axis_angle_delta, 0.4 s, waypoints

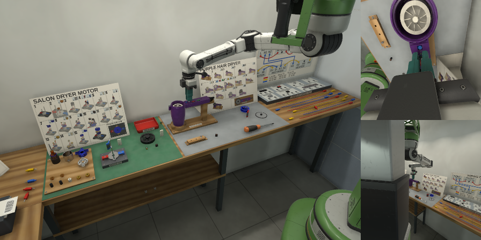R 876 69 185, 0 0 -100, 82 -57 0, 8. Base. Camera 290 1051 793, 46 -70 -55, -84 -53 -3

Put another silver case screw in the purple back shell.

position: 0.0 0.0 -0.7; rotation: -0.14 -0.99 -0.08 0.1; gripper: 0.0
